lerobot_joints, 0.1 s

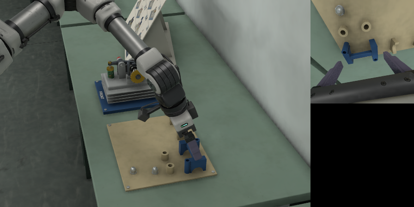R joints -26 108 108 114 100 59 -73, 711 -233 923, 32 -12 -94, 33 94 -1, 108. Torso joints 690. Base. Camera 82 -1001 1695, 47 69 -55, 83 -56 -1
{"j1.pos": -25.7, "j2.pos": 108.3, "j3.pos": 108.5, "j4.pos": 113.9, "j5.pos": 100.3, "j6.pos": 58.6, "j7.pos": -73.4, "grip.pos": 98, "t1.pos": 689.9, "forward.pos": 0.0, "left.pos": 0.0, "turn_left.pos": 0.0}

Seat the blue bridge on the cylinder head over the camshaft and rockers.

{"j1.pos": -25.1, "j2.pos": 108.1, "j3.pos": 108.9, "j4.pos": 113.8, "j5.pos": 100.9, "j6.pos": 58.6, "j7.pos": -73.5, "grip.pos": 98, "t1.pos": 689.9, "forward.pos": 0.0, "left.pos": 0.0, "turn_left.pos": 0.0}
